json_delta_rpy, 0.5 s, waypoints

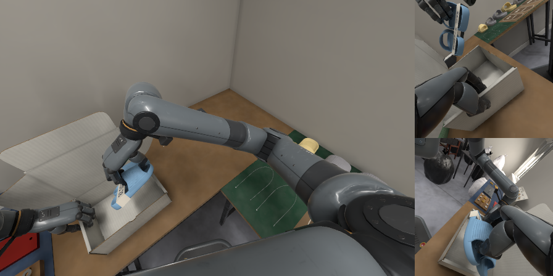R 356 150 1087, 0 0 -100, -43 90 0, 24, tips 17 26 123, 25 66 124, 6 67 123, -15 73 120. L 304 369 908, -5 -6 -100, -40 92 -3, 5, tips 17 -36 123, 25 -58 124, 6 -57 124, -13 -55 121. Base. Head -12 50. Camera 126 -15 1477, 63 -13 -77, -21 -98 0

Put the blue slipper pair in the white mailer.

{"right": {"position": {"x": -0.2, "y": -0.2, "z": 0.4}, "rotation": {"roll": 0.1, "pitch": 0.0, "yaw": 0.0}, "grip": 0.10, "thumb": {"thumb_x": 1.4, "thumb_y": 6.7, "thumb_z": -1.1}, "index": {"index_x": 0.3, "index_y": -3.1, "index_z": -0.3}, "middle": {"middle_x": 0.0, "middle_y": -2.9, "middle_z": -1.0}, "ring": {"ring_x": -0.1, "ring_y": -0.7, "ring_z": 0.2}}, "left": {"position": {"x": -0.4, "y": -30.1, "z": 0.4}, "rotation": {"roll": -0.1, "pitch": -0.1, "yaw": 2.1}, "grip": 0.00, "thumb": {"thumb_x": 0.0, "thumb_y": -1.0, "thumb_z": 0.0}, "index": {"index_x": 0.0, "index_y": -0.1, "index_z": 0.0}}, "base": {"forward": -0.2, "left": 0.0, "turn_left": 0.0}, "head": {"pan": 0.1, "tilt": -0.1}}
